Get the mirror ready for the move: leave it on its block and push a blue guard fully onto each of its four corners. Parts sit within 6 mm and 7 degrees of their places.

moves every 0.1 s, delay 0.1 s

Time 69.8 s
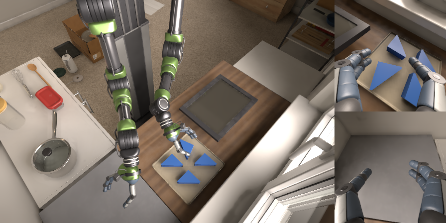C557 R452714286453562437420500560083t500449646i512549647m488549647e441695414 L529725345576558470469491405084t500551646i512450647m488450647e508686465

L499503498508500501500
L500501500504500501500
hold
hold
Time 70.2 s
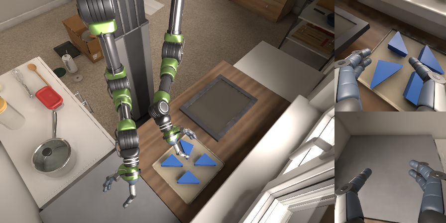C557 R452714286453562437420500560083t500449646i512549647m488549647e441695414 L529726344575561476470500405084t500551646i512450647m488450647e507683460

hold
L499507501
L498516500
L498522500
L498524499
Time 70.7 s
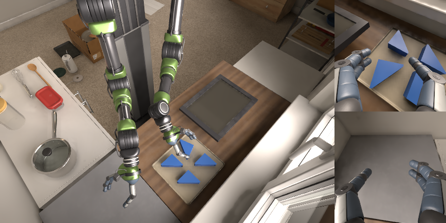C557 R452714287453562437420500560083t500449646i512549647m488549647e441695414 L529728344575562476470500405084t500551646i512450647m488450647e507683459

L499525501
L499526501t500498500i500502500m500502500
L500522502t500495500i500503500m500503500
L500516501t500499500i500502500m500502500
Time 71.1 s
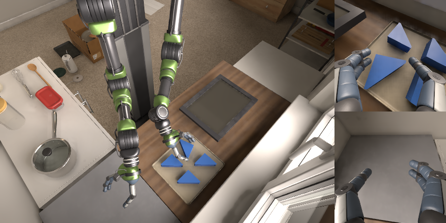C557 R452714286453562437420500560083t500449646i512549647m488549647e441695414 L528736344575561476470500405083t500550646i512450647m488450647e507681457

L500509502t500494500i500504500m500504500
Lt500501500i500500499m500500499
hold
Lt500501500i500503500m500499500
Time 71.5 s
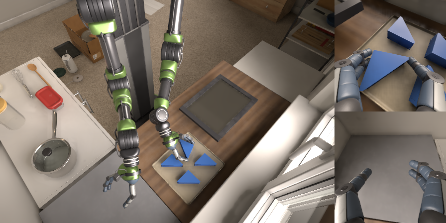C557 R452714286453562437420500560083t500449646i512549647m488549647e441695414 L528740344575561476470500405076t500546646i512453647m488453647e506680455

L500500501t500494500i500504500m500504500
Lt500483498i500513500m500513500
Lt500473495i500520498m500521498
Lt500473495i500522498m500523498
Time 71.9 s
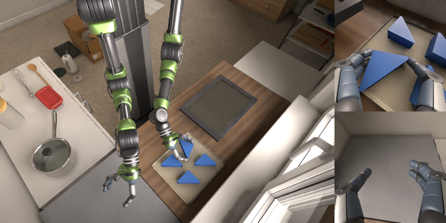C557 R452714287453562437420500560083t500449646i512549647m488549647e441695414 L528740344575561476470500405073t500544645i512455646m488453646e506680455

L501496501t500476495i500523497m500524497
L501492501t500480497i500518498m500520498
L501485501t500483498i500516499m500517499
L500478502t500485498i500514499m500515499
L500473502t500486499
